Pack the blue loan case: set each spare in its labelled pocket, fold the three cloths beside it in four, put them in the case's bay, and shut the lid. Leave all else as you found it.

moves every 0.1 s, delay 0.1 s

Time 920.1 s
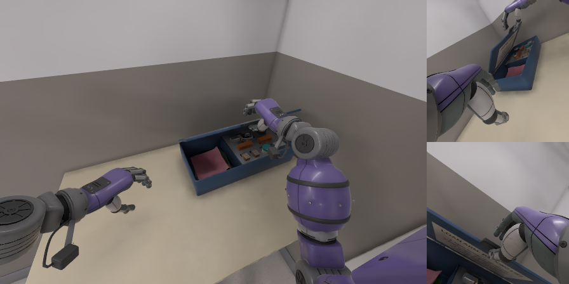C541 R531574362471570565472428564030t515524625i521569625m504569625r487570622e557607261 L451596307516594530457534416050t515486624i521421625m504421626r487421622e386516234 E480541

R504511491503500501500t499502499
R504511491503500501500
R504512491503500501500
R503512492502500501500
R503513493502500502500
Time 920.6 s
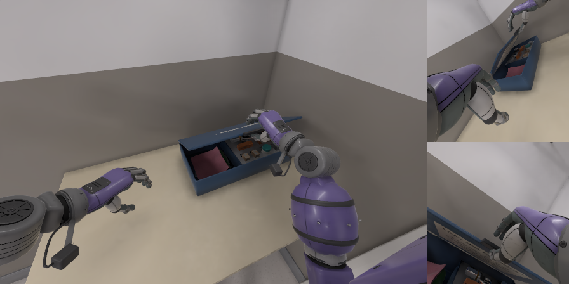C541 R533580357470566569473425560030t515524624i521569625m504569625r487570622e558608250 L451596307516594530457534416050t515486624i521421625m504421626r487421622e386516234 E480541

R503512493503500501500e508500482
R503513493503500501500t500503500e510500481
R502513494503500501500
R502513494502500501500
R503513494502500501500t501502500
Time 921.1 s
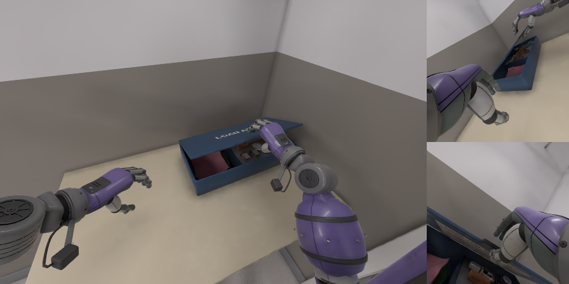C541 R534587354469562572475421556029t514525624i521569625m504569625r487570622e562608240 L451596307516594530457534416050t515486624i521421625m504421625r487421622e386516234 E480541

R503514495502500501500
R502514495503500501500
R501514495503500501500
R501514496502499501500
R501514497502499501500e521493493
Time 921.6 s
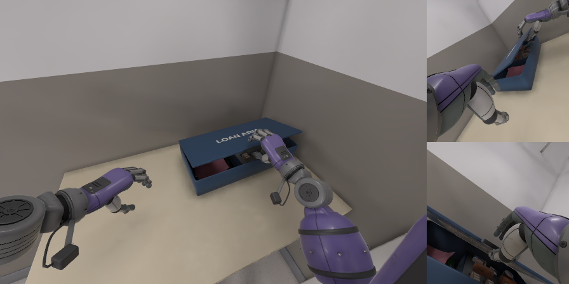C541 R535594351467558575476418553030t515524624i521569625m504569625r487570622e568607233 L451596307516594530457534416050t515486624i521421625m504421626r487421622e386516234 E480541

R501514497502500501500e522493494
R501513497502500501500e521492495
R501511498501500501500e520492498
R501509499501500501500e519493500
R501507499e514495501
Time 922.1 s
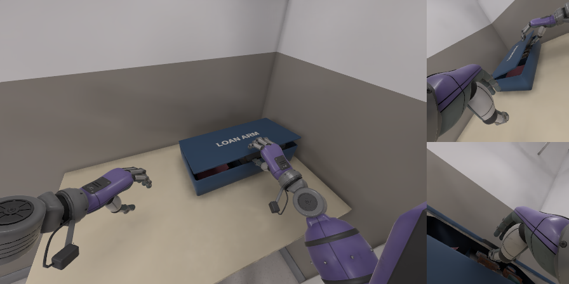C541 R536601350466555576478416550030t515524624i521569625m504569625r487570622e579603232 L451596307516594530457534416050t515486624i521421625m504421626r487421622e386516234 E480541

Re506497501
hold
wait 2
R500500500
R500501500
R500502500
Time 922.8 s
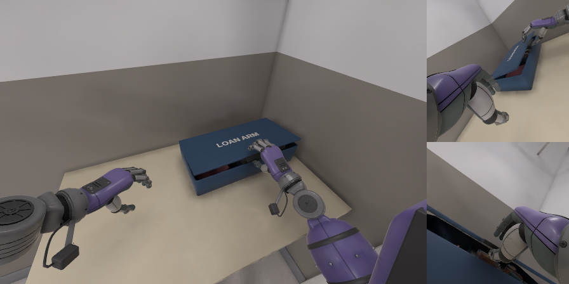C541 R536602350466555577478416550030t515524625i521569625m504569625r487570622e581602232 L451597307516594530457534416050t515486624i521421625m504421626r487421622e386516234 E480541

R500503500
R500504500
R500504499501500500500
R500504499
R501505500
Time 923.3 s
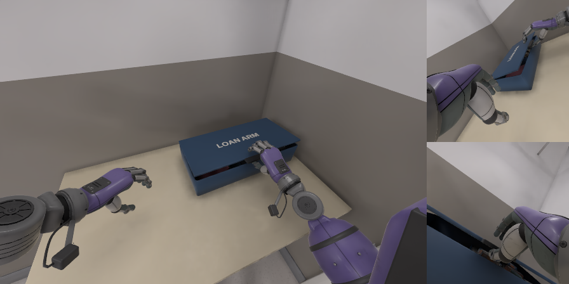C541 R536603350466554577478416549030t515524624i521569625m504569625r487570622e589598234 L451597307516594530457534416050t515486624i521421625m504421625r487421622e386516234 E480541

R500505500e510495504
R500504500
R500505499
R501504500t500503499
R500505500501500500500
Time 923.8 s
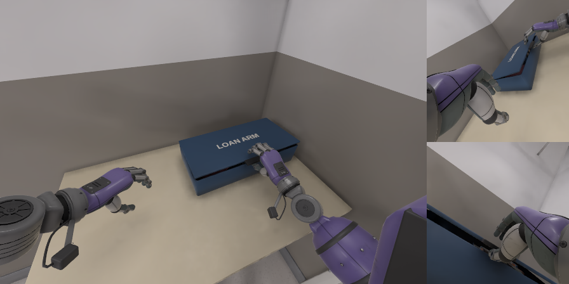C541 R536606350466554577478416549029t515525624i521569625m504569625r487570622e595594237 L451596307516594530457534416050t515486624i521421625m504421625r487421622e386515234 E480541

R500505500
R500505500t499501500
R500505500t499500500
R500505500t500498501
R500505500
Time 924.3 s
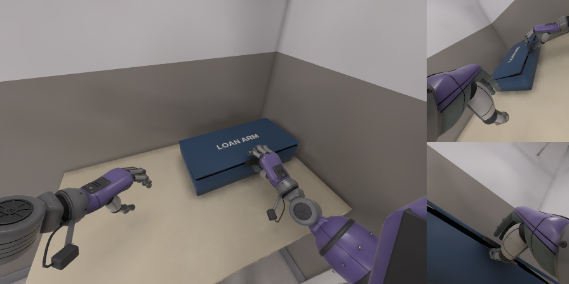C541 R536608350466553577478415548027t515527624i521569625m504569625r487570622e598592239 L451596307516594530457534416050t515486624i521421625m504421625r487421622e386515234 E480541

R500504500
R500504500t500499500
R500504500
R500503500
R500502500
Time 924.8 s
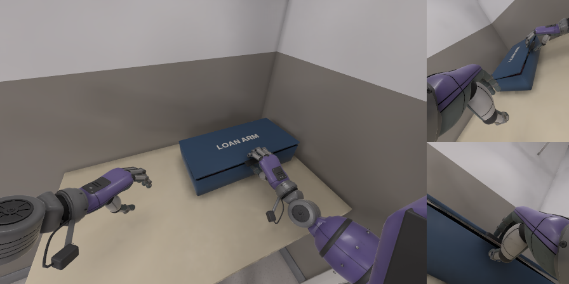C541 R536611350466553578478415548030t515524624i521569625m504569625r487570622e599591241 L451596307516594530457534416050t515486624i521421625m504421625r487421622e386515234 E480541

hold
R500501500
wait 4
R500501501i500499500
Rm500499500
hold
hold
hold
R500502501
R500503501
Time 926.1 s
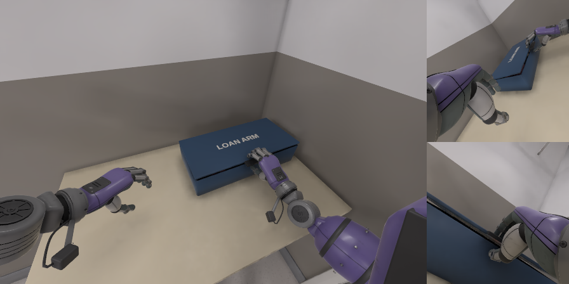C541 R536611350466553578478415548030t515524624i521570625m504570625r487570622e599591241 L451596307516594530457534416050t515486624i521421625m504421625r487421622e386516234 E480541

R500503501
R500504501
R500505501
R500505501
R500506501i499498500 L500500501
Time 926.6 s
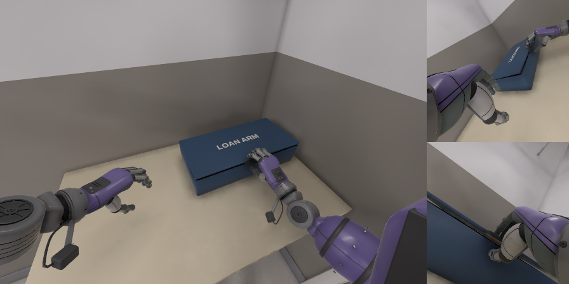C541 R536612350466552578478415548031t515524624i521570625m504571626r487570622e600591242 L451596307516594530457534417050t515486624i521421625m504421626r487421622e386516234 E480541

R500506501i499497500m500497499
R499507501
R499507501
R500508501i500496499m500496499r501500499
R500508501498500500500i500495499m500495499
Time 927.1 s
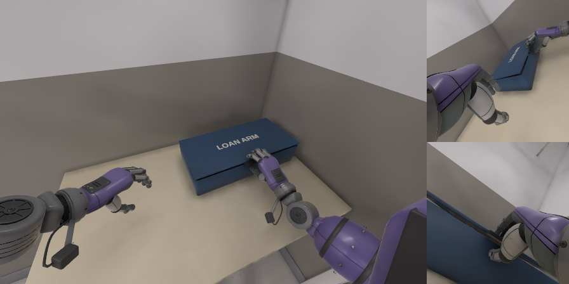C541 R536612350466552578479414547032t515524624i520571626m504572625r487570622e600590243 L451596307516594530457534417050t515486624i521421625m504421626r487421622e386515234 E480541

R500509501m500494499
Ri500494499
R500510502m500493499r500499500
R500511502i500493499m500492499
R500501501500500500500i500492499r500498500
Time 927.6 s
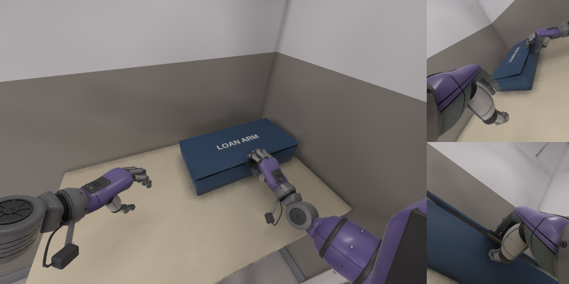C541 R536614350466552578479414547031t515524624i521570625m504571625r488570621e600590244 L451596307516594530457534417050t515486624i521421625m504421626r487421622e386516234 E480541

R500496501499500500500i500494499r500499500
hold
Ri501499500r499501500
R500501500m500499500
Ri501500500m501500500
Ri500501500m500501500
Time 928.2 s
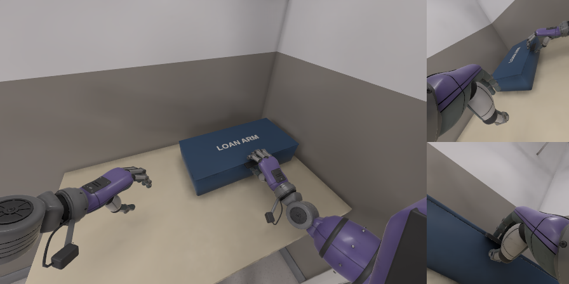C541 R536613350466552578479415548027t515524624i522566625m504566625r487570621e600590243 L451596307516594530457534416050t515486624i521421625m504421626r487421622e386515234 E480541

R501499498499500499500t500494500i500508500m500507500r500506500
R502497496t500488500i500515500m500513500r500511500
R503495493499500500500t500486500i499518500m500517500r501513500
R504495490i499511500m500512500r500509500
R505496487r500505500
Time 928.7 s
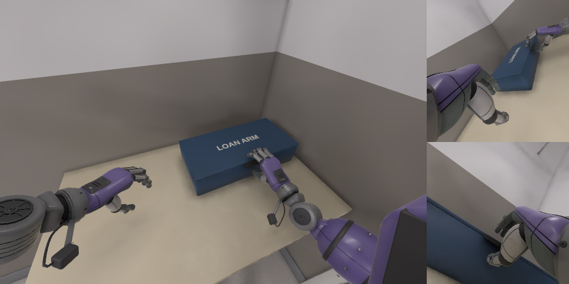C541 R538611347466554577478416549057t515511624i521584625m504583625r488583621e601589239 L451596307516594530457534416050t515486624i521421625m504421625r487421622e386515234 E480541

R505496486m500501500
R506497485499500499500
R507497485
R507498485
R507498485e506491487
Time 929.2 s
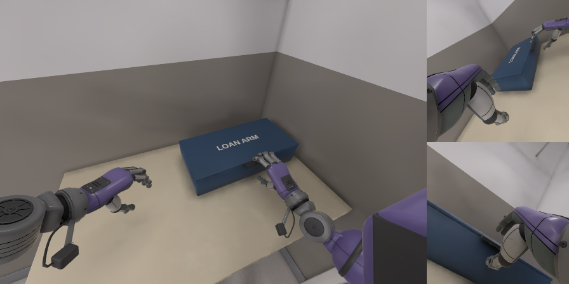C541 R541610339466555577478416550060t515509624i521585625m504584625r487585621e605585233 L451596307516594530457534416050t515486624i521421625m504421626r487421622e386515234 E480541

R506498485499500500500e505492486
R506498485
R506497485
R507497485499500500500
R506497485
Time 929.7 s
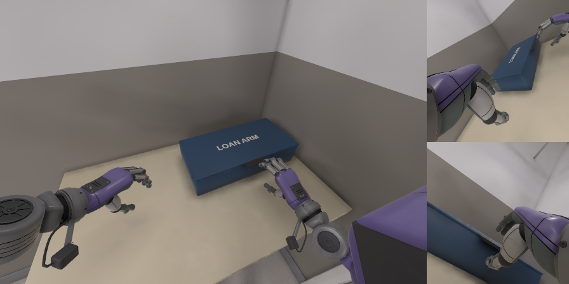C541 R545608331467556576478417551060t515509624i521585625m504584625r487585621e609579226 L451596307516594530457534416050t515486624i521421625m504421625r487421622e386515234 E480541

R506498485499500499500
R506498486
R506498485
R506498486499500500500
R506498487
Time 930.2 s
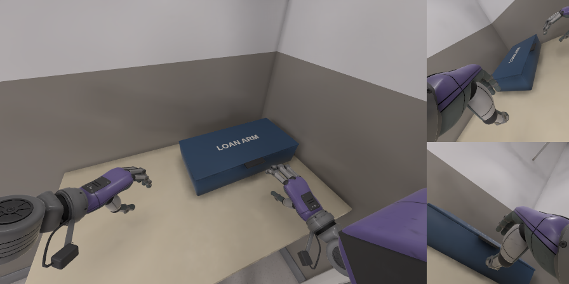C541 R548607323467558575477418553060t515509624i521585625m504584625r487585621e613571221 L451596307516594530457534416050t515486624i521421625m504421625r487421622e386515234 E480541

R504498490
R503499492
R502499495
hold
R500500500
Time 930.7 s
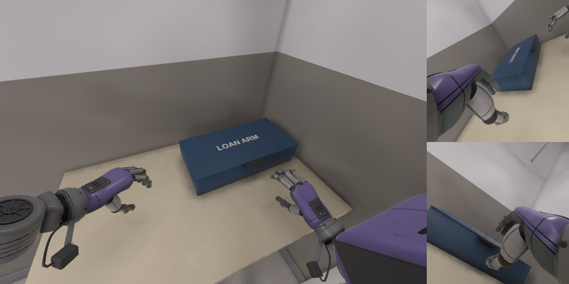C541 R549606319467558575477418553060t515509624i521585625m504584625r487585621e614567219 L451596307516594530457534416050t515486624i521421625m504421626r487421622e386515234 E480541

hold
hold
hold
hold
hold
